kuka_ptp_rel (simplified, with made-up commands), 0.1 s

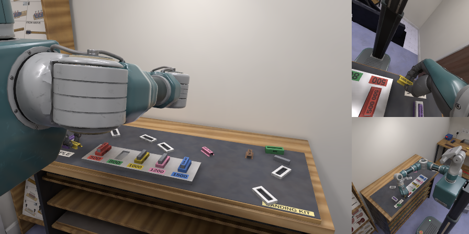R joints 77 4 -87 84 113 -87 -85, 367 159 79, 1 0 -100, -96 28 -1, 11, tips 15 31 125, 23 57 126, 7 57 126, -10 40 61, -21 40 55. Torso joints 711. Base. Camera -244 -396 456, 89 29 -36, 32 -95 1

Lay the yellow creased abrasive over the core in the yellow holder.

PTP_REL {A1 -0.09, A2 4.50, A3 0.33, A4 3.51, A5 -0.34, A6 2.82, A7 4.13}
GRIP(0.0)
SET_ring({ring_x 0.1, ring_y 1.0, ring_z -0.8})
SET_little({little_x -0.6, little_y 0.8, little_z -1.4})
